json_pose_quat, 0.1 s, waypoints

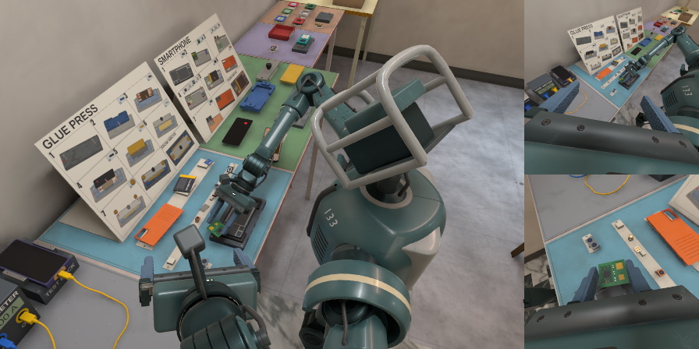R 431 -91 64, 34 66 -66, 91 -40 7, 49. L 293 313 493, 47 -72 -50, -87 -48 -13, 110. Base. Camera 138 585 932, 18 -72 -67, -96 -27 4
{"right": {"position": [0.431, -0.091, 0.064], "rotation": [0.197, -0.757, -0.510, -0.359], "gripper": 0.049}, "left": {"position": [0.293, 0.313, 0.493], "rotation": [0.205, 0.730, -0.467, 0.455], "gripper": 0.110}, "base": [0.000, 0.000, 0.000]}

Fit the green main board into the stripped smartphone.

{"right": {"position": [0.422, -0.106, 0.061], "rotation": [0.215, -0.716, -0.565, -0.349], "gripper": 0.046}, "left": {"position": [0.293, 0.314, 0.492], "rotation": [0.205, 0.731, -0.467, 0.454]}, "base": [0.001, 0.000, 0.000]}
